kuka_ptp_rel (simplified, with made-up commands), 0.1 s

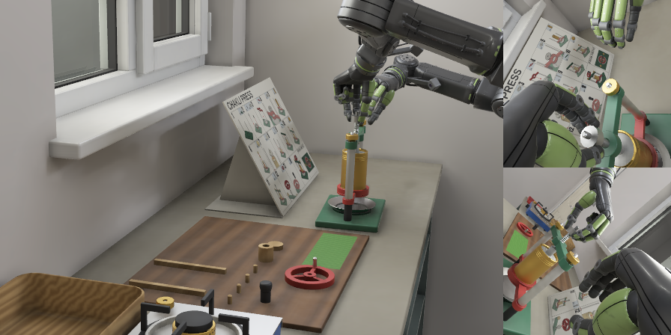R joints 53 31 -33 64 116 -84 -85, 553 -133 207, 11 59 -80, -15 80 58, 30, tips 15 25 124, 21 69 125, 4 70 125, -12 70 122, -28 72 109. L joints 114 35 -114 113 71 -46 56, 489 51 240, 4 -2 -100, -84 54 -5, 18, tips 16 -27 124, 25 -61 125, 6 -60 126, -10 -41 58, -21 -40 53. Torso joints 407. Base. Camera -394 1657 588, 57 -78 -25, -80 -60 2

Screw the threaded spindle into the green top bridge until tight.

R: GRIP(30.4)
L: PTP_REL {A1 -0.96, A2 0.76, A3 0.69, A4 -1.99, A5 7.06, A6 2.18, A7 -12.57}
L: GRIP(3.7)
